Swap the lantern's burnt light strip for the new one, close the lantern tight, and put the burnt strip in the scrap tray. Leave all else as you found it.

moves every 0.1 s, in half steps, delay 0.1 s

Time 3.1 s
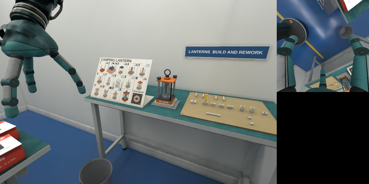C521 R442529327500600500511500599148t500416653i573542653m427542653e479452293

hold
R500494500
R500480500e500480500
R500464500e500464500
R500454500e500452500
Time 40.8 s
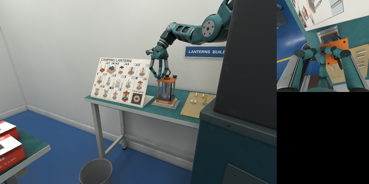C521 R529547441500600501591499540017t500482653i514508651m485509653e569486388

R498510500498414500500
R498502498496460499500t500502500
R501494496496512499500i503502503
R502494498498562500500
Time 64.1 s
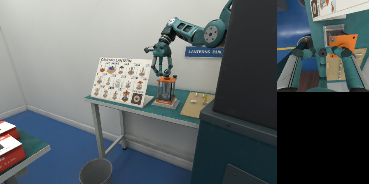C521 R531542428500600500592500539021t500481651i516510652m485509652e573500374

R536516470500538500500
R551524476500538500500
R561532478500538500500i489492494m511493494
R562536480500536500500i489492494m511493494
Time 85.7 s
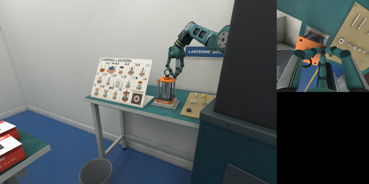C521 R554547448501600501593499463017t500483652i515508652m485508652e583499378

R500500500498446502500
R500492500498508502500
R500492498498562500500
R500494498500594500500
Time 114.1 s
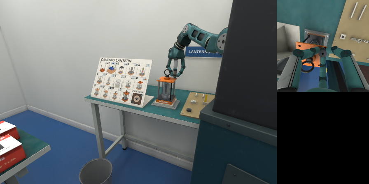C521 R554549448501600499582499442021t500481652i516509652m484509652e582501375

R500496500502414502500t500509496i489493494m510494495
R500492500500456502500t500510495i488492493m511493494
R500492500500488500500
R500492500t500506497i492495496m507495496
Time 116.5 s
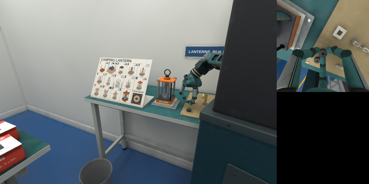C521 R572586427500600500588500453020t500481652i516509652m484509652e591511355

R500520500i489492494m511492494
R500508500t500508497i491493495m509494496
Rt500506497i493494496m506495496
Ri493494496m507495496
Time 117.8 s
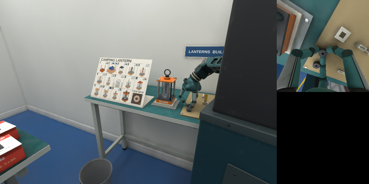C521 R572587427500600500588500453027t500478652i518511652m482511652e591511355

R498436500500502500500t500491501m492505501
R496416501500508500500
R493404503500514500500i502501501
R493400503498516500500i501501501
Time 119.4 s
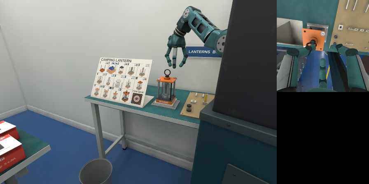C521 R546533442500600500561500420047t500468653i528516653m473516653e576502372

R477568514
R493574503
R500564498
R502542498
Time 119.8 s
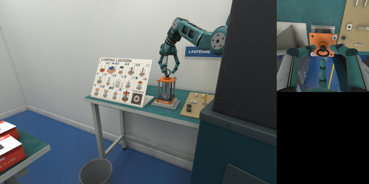C521 R542546445501600499558499418047t500468653i528516653m473516653e576502370

R502520500
R500508500
hold
hold
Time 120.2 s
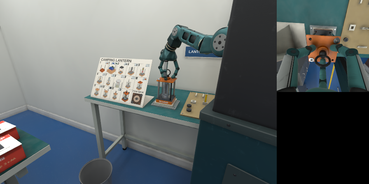C521 R542550445500600500558500418047t500468653i528516653m473516653e576503370

Rt500503500i497498500m503499500
Rt500509500i492495500m507496500
Rt500513500i489494500m511494500
Rt500502499i497498499m503498499
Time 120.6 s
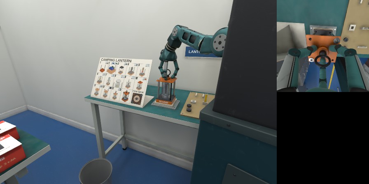C521 R542550445500600500558500418035t500475653i523513653m478513653e576503370

Rt500505497i493496496m507496496
Rt500510494i487492492m513492492
Rt500513494i484491492m516491492
R500494500t500512495
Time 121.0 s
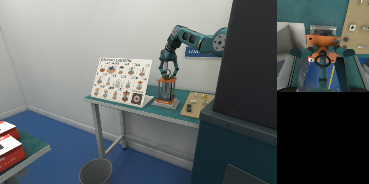C521 R542550445500600500558500418032t500476652i521512652m479512652e576503370

R500490500i486492493m514492493
R500484500
R500480500
R500478500
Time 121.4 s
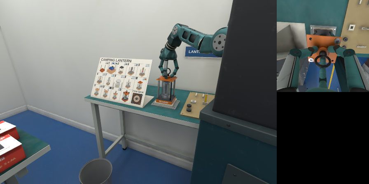C521 R542548445500600500558500418032t500476652i521512651m479512651e576503370

R500478500
R500482500
R500488500
R500494500
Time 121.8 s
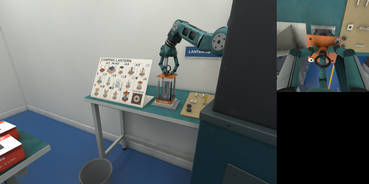C521 R542544445500600500558500418032t500476652i521512651m479512651e576502371

hold
hold
R519498487
R537498472
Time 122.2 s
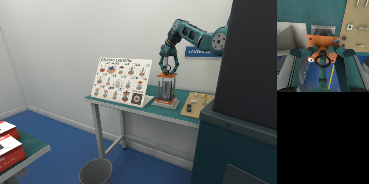C521 R543544444500600500558500418032t500476652i521512651m479512651e576503370

R558500457
R574498448
R583498444
R583500442
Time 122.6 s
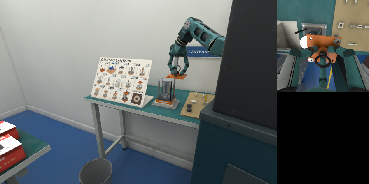C521 R558543433500600500558500418032t500476652i521512651m479512651e584509359

R581506441
R579512443
R578522447
R576534446
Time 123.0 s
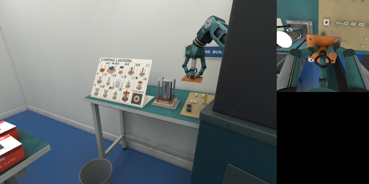C521 R575546421500600500558500418032t500476652i521512651m479512651e591513346

R574544448
R572548450
R570550449
R570550449
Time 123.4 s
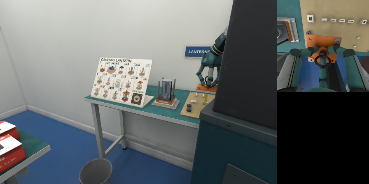C521 R591556410500600500558500418032t500476652i521512651m479512651e593515332

R572550450
R572550450
R569554451
R565556455
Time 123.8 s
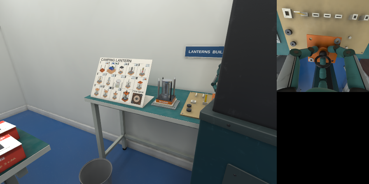C521 R606567399500600500558500418032t500476652i521512651m479512651e590515324

R551564464
R535572474i487491493m514491493
R519568487i487491493m514491493
R507556495i487491494m514491494
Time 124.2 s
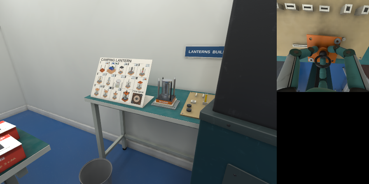C521 R614582393500600500558500418032t500476652i521512651m479512651e589515324

R502536500i487491494m514491494
R500518500i487491494m514491494
Ri487491494m514490493
Ri487491494m514490493
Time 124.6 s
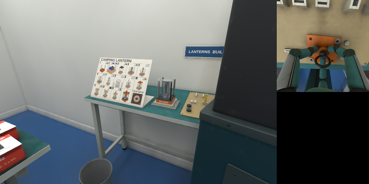C521 R614587393500600500558500418032t500476652i521512652m479512652e590515324

Ri487491494m514490493
R500500500i487491494m514490493
Rt500508497i490493496m511493495
R500502500t500503499i496497499m504497499
Rt500499500i501500500m499500500
R500496500t500499500m499501500
R500486500t500498500i502501500m498501500
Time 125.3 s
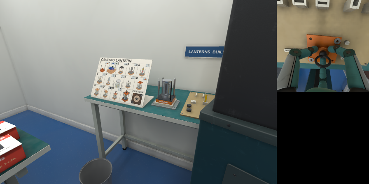C521 R614587393500600500558500418035t500474652i523513652m478513652e590515324

R500470500t500498500i502501500m498501500
R500454500t500497500i503501500m498501500
R500442500t500497500m497502500
R500438500i502501500
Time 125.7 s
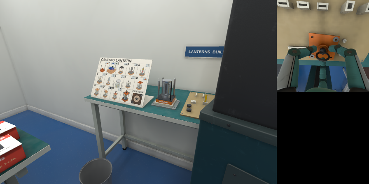C521 R614579393500600500558500418040t500471652i525514652m476514652e589515323

R500448500t500498500i502501500m498501500
R500462500
R500480500
hold
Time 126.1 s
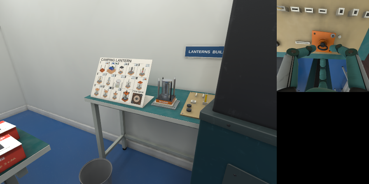C521 R614569393500600500558500418045t500469652i527515652m474515652e589515323

R500500500
hold
R498498502t500496500i503502500m496502500
R486490512500496500500t500491500i508505500m492505500
R470478523500492500500t500489500i510506500m490506500
R451466534500490500500
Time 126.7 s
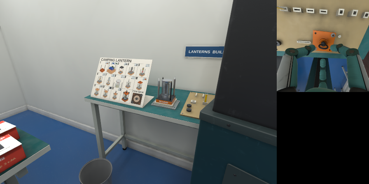C521 R612568394500600500559500419057t500463652i532518652m468518652e590515324

R438458542502486500500
R431454547502484500500
R431450549500484502500
R431450549500484502500
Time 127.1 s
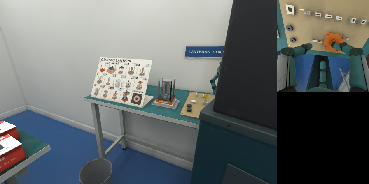C521 R599558404501600500567500426069t500457652i537522652m463521652e593515330

R430452551500484502500
R428452550500484502500
R429454548500484500500
R428462550500486500500
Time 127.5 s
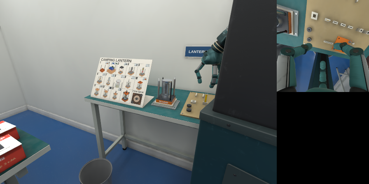C521 R583548414500600500576500435070t500457652i538522652m463521652e593514343

R426474554500486502500
R423484556500486502500
R421494557502488502500
R421498559502488502500
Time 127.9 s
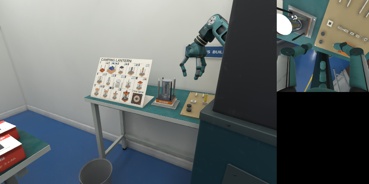C521 R567543426501600499582499443070t500457652i538522652m463521652e588510358

R421500559500488500500
R423500559500488500500
R423500556502488500500
R439508544502490502500
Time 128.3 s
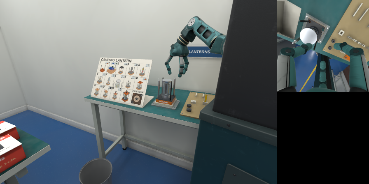C521 R550543439501600499587499451070t500457652i538522652m463521652e580503371

R458516529502494502500
R477514514
R491506505502498500500
hold
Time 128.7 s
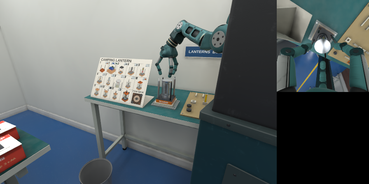C521 R542546445500600500589499454070t500457652i538522652m463521652e577500375

R500502500
hold
hold
R502516498
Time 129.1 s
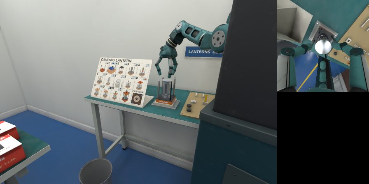C521 R542546445500600500589500455070t500457652i538522652m463521652e577500375

R502534498
R502546498
R502546500
R502536500
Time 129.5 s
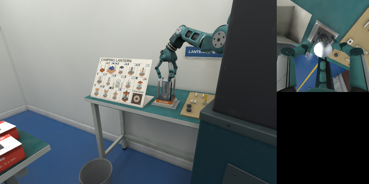C521 R542553444500600500589500455070t500457652i538522652m463521652e578501374

R500520500
R500508500
hold
hold
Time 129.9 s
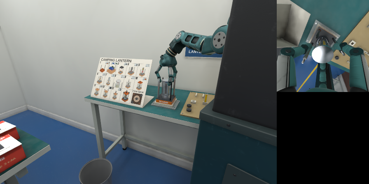C521 R542557444500600500589500455070t500457652i538522652m463521652e578501374

hold
Rt500505500i495497500m505497500
Rt500510500i491495500m509495500
Rt500511500i490494500m510494500
Rt500502499i497498499m503498499
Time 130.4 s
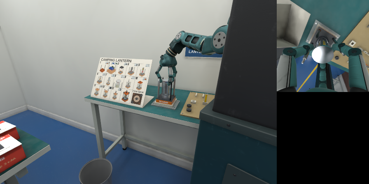C521 R542557445500600500589500455056t500464652i532518653m468518653e578501374

Rt500505498i492496497m508495497
Rt500510497i487492495m513492495
R500496500
R500490500
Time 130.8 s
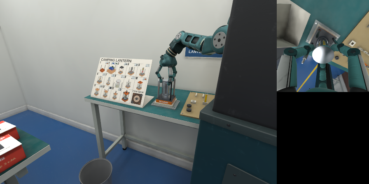C521 R542557445500600500589500455054t500465652i531518652m470518652e578501374

R500476500
R500460498
R500440500
R500424500
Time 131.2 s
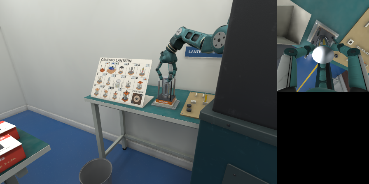C521 R542549444500600500589500455054t500465652i531518652m470518652e578501374

R500414500
R500414500
R500422500
R500434500
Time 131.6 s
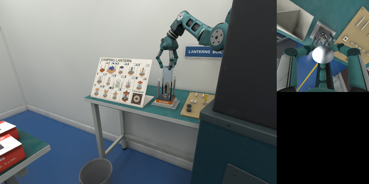C521 R542531444500600501589500455054t500465652i531518652m470518652e577498378

R500452500
R500470500
R500486500
R500494500
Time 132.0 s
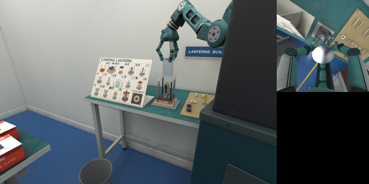C521 R542524444500600500589500455054t500465652i531518652m470518652e576496380

hold
hold
hold
hold
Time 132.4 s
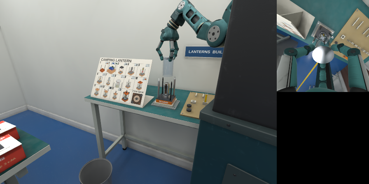C521 R542524444500600500589500455054t500465652i531518652m470518652e576496380

hold
hold
R518498513500506500500
R538498527500514500500
R559498543500522500500
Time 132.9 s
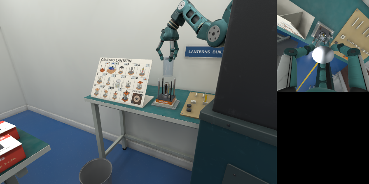C521 R544524446500600500588500452054t500465652i531518652m470518652e577495382

R576498554500528500500
R583496561500530500500
R581500559500530500500
R569516549502526500500
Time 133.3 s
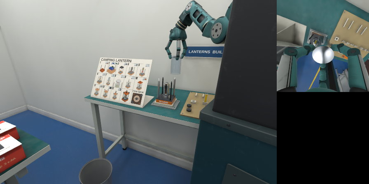C521 R560523458500600499576500435054t500465652i531518652m470518652e584491388

R550538537502520500500
R529564521502512498500
R513584508
R504598501
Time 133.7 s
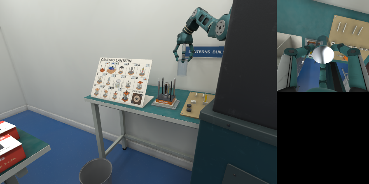C521 R570534465500600500567500426054t500465652i531518652m470518652e587492388

R500602500
R500604500
R500600500
R500584500t500510497i489492496m512492496
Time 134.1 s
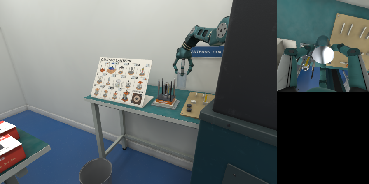C521 R570556465501600500567499426054t500465652i531518652m470518652e587492387

R500564500i489492496m512492496
R500540500i489492496m512492496
R500520500i489492496m512492496
R500506500i489492496m512492496
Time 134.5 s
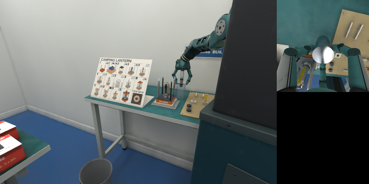C521 R570568465501600500567500426054t500465652i531518652m470518652e587490390

Ri489492496m512492496
Ri489492496m512492496
Ri489492496m512492496
Rt500507498i491494498m509494497
R500500500t500502499i497498499m503498499
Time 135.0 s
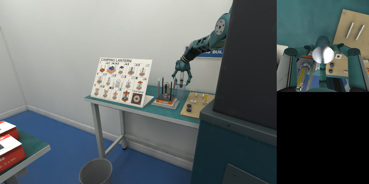C521 R570569465500600500567500426054t500465652i531518652m470518652e587490389

R500502500t500499500i501500500m499500500
R500500500t500499500i501501500m499501500
R500498500t500498500i501501500m499501500
R500492500t500498500i502501500m498501500
